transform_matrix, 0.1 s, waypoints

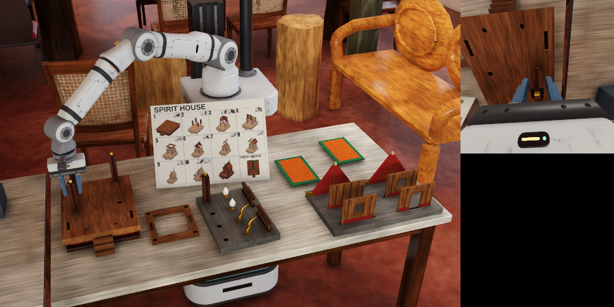R 439 -597 139, 0 0 -100, 1 -100 0, 35. Base. Camera 1901 -465 1105, -82 22 -52, 27 96 -2
matrix: 1.000 0.006 -0.001 0.439 0.006 -1.000 -0.002 -0.597 -0.001 0.002 -1.000 0.139; gripper: 0.035
base: 0.000 0.000 0.000

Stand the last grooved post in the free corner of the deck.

matrix: 1.000 0.015 -0.001 0.439 0.015 -1.000 -0.002 -0.597 -0.002 0.002 -1.000 0.149
